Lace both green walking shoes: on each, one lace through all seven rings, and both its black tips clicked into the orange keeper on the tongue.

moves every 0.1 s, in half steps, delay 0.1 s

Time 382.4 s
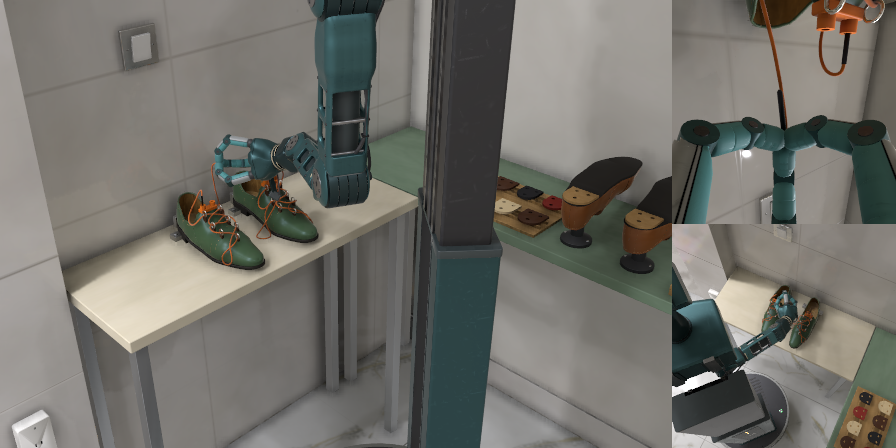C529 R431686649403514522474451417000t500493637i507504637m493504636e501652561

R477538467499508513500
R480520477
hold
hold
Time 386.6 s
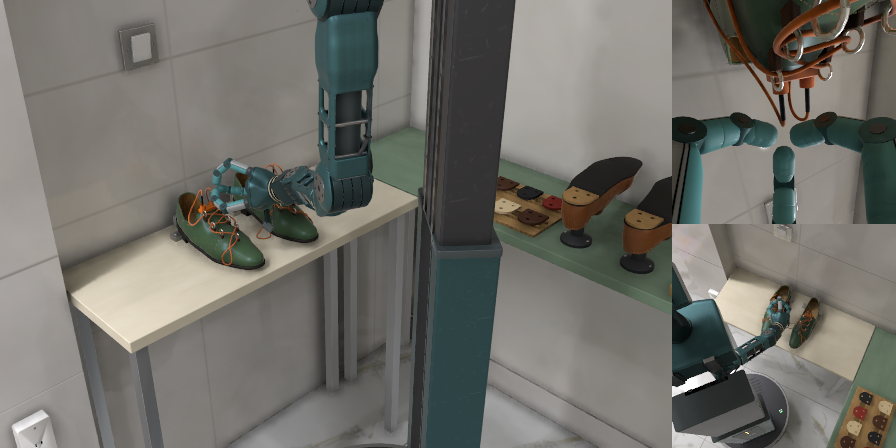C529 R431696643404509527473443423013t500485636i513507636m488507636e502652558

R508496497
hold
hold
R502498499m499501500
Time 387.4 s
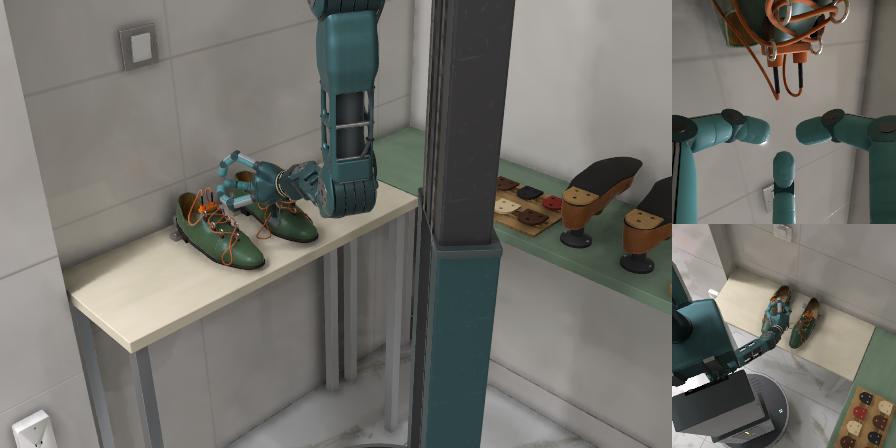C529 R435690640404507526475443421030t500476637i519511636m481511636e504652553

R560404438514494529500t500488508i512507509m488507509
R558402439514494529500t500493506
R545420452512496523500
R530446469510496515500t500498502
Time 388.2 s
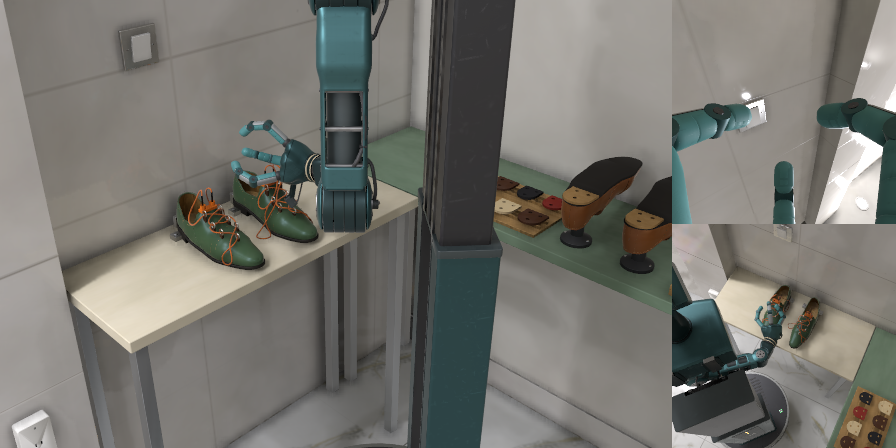C529 R450666625404482521491449414061t500461645i534519645m466520645e502650534

hold
hold
hold
hold
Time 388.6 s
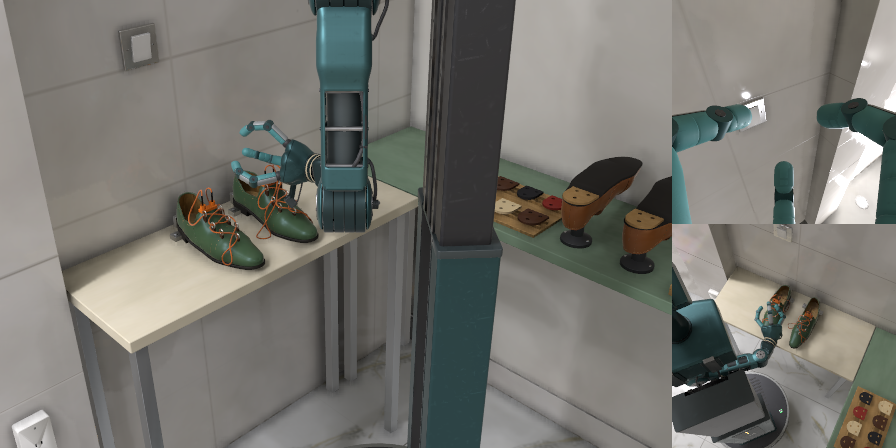C529 R450666625404482521491449414061t500462645i534519645m466520645e502650534

hold
hold
hold
hold
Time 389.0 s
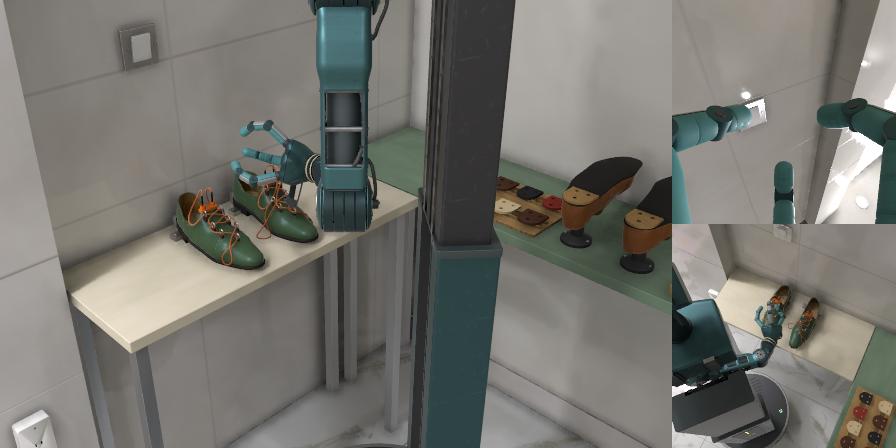C529 R450666625404482521491449414061t500462645i534519645m466520645e502650534

done
